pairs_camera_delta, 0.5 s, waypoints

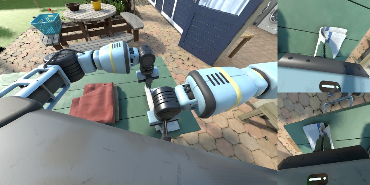R 106 144 436, 14 56 82, -97 23 1, 4. L 59 -39 565, 14 56 82, 97 -23 -1, 5. Base. Head 14 55. Camera 1338, 0 -57 -82

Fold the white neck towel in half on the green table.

R: position x=-33 y=+21 z=+20 rotation rx=+0.9 ry=+2.5 rz=-1.7 grip=-4 | L: position x=-34 y=+21 z=+20 rotation rx=+0.7 ry=+2.6 rz=-2.0 grip=-4 | base forward=+0 left=+0 turn_left=+0.0 | head pan=-0.1 tilt=+0.0
